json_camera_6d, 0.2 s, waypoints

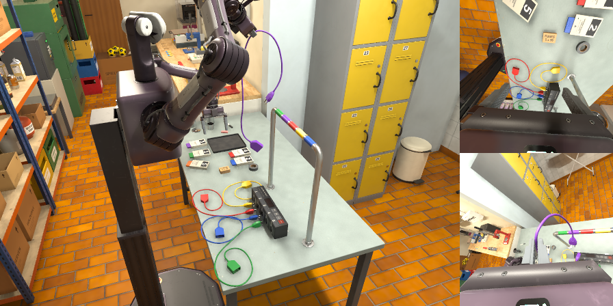R 82 -439 1165, 45 11 88, 47 81 -34, 5. L -77 -123 1726, 14 97 19, 95 -19 24, 110. Base. Camera 1873, -3 -85 -53
{"right": {"position": [0.082, -0.439, 1.165], "rotation": [0.757, -0.572, -0.315, 0.470, 0.813, -0.344], "gripper": 0.005}, "left": {"position": [-0.077, -0.123, 1.726], "rotation": [-0.270, -0.146, 0.952, 0.952, -0.186, 0.242], "gripper": 0.110}, "base": [0.000, 0.000, 0.000]}

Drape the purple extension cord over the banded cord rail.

{"right": {"position": [0.142, -0.451, 1.181], "rotation": [0.763, -0.565, -0.315, 0.464, 0.817, -0.342], "gripper": 0.000}, "left": {"position": [-0.077, -0.123, 1.726], "rotation": [-0.274, -0.146, 0.950, 0.951, -0.189, 0.245], "gripper": 0.110}, "base": [0.000, 0.000, 0.000]}
